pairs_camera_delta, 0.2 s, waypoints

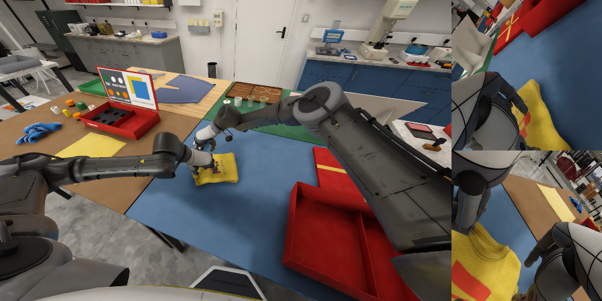R -102 -1 752, -3 59 81, -99 7 -9, 27, tips 14 20 134, 16 80 135, 7 47 80, -11 43 72. L -89 98 664, -2 54 84, -99 11 -10, 37, tips 13 -14 134, 16 -88 136, 7 -47 80, -11 -43 71. Base. Head 9 46. Camera 625, 0 -69 -72

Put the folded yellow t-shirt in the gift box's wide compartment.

R: position x=+10 y=+0 z=-1 rotation rx=-0.6 ry=-1.1 rz=+1.0 grip=-14 thumb thumb_x=+2 thumb_y=+10 thumb_z=+0 index index_x=+0 index_y=-11 index_z=+0 middle middle_x=+0 middle_y=+0 middle_z=+0 ring ring_x=+0 ring_y=+0 ring_z=+0 | L: position x=+0 y=-3 z=+0 rotation rx=-0.6 ry=-3.4 rz=-3.6 grip=+1 thumb thumb_x=-1 thumb_y=+1 thumb_z=+0 index index_x=+0 index_y=+0 index_z=+0 middle middle_x=+0 middle_y=+0 middle_z=+0 ring ring_x=+0 ring_y=+0 ring_z=+0 | base forward=+0 left=+0 turn_left=+0.0 | head pan=-0.1 tilt=+0.0
